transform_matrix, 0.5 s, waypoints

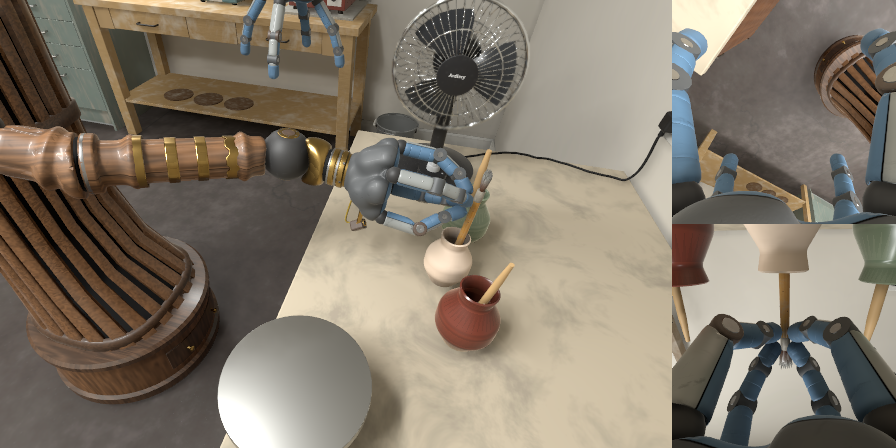R 1006 -155 180, 99 0 -10, 7 70 71, 14, tips 0 -17 177, 17 2 177, 2 17 177, -16 -2 177. L 621 175 257, 0 0 -100, 0 -100 0, 195, tips 0 110 179, 110 0 179, 0 -110 179, -110 0 179. Camera 916 -646 526, -15 73 -66, 97 24 4
right matrix: -0.072 0.071 0.995 1.006 0.714 0.700 0.002 -0.155 -0.697 0.710 -0.100 0.180; gripper: 0.014; thumb: 0.000 -0.017 0.177; index: 0.017 0.002 0.177; middle: 0.002 0.017 0.177; ring: -0.016 -0.002 0.177
left matrix: 1.000 0.000 -0.003 0.621 0.000 -1.000 -0.001 0.175 -0.003 0.001 -1.000 0.257; gripper: 0.195; thumb: 0.000 0.110 0.179; index: 0.110 0.000 0.179; middle: 0.000 -0.110 0.179; ring: -0.110 0.000 0.179

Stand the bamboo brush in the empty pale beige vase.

right matrix: -0.068 0.065 0.996 0.923 0.706 0.709 0.002 -0.155 -0.705 0.703 -0.094 0.210; gripper: 0.082; thumb: 0.000 -0.053 0.179; index: 0.052 0.000 0.179; middle: 0.000 0.053 0.179; ring: -0.053 0.000 0.178
left matrix: 1.000 0.000 -0.001 0.621 0.000 -1.000 0.001 0.174 -0.001 -0.001 -1.000 0.257
